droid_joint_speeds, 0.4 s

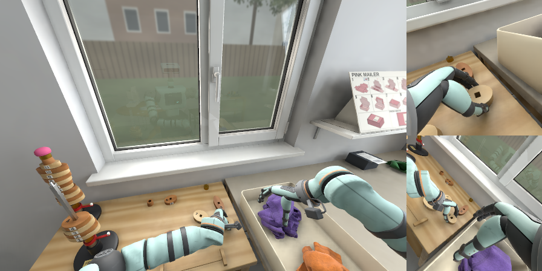R joints 39 60 -15 121 100 -93 53, 461 -200 221, -10 18 -98, 87 50 0, 77, tips 12 -5 105, 18 84 105, 4 84 105. L joints 54 15 -62 81 28 -72 126, 542 -78 20, 14 -50 -86, -96 -27 0, 38, tips 13 -14 105, 18 -64 106, 3 -65 105. Torso joints 232. Base. Head 3 18. Camera 163 3 629, 90 5 -43, 5 -100 -1

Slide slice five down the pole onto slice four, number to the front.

[0.00, 0.00, 0.00, 0.00, 0.00, 0.00, 0.00, 0.05, 0.000, 0.000, 0.000, 0.000, 0.000, 0.000, 0.000, 0.000, 0.000, 0.03, 0.37, 0.25, 0.69, 0.47, -0.54, 0.02, 0.72, 0.000, 0.000, 0.000, 0.000, 0.000, 0.000, 0.000, 0.000, 0.000, 0.001, 0.000, 0.000, 0.000, 0.00, 0.00]
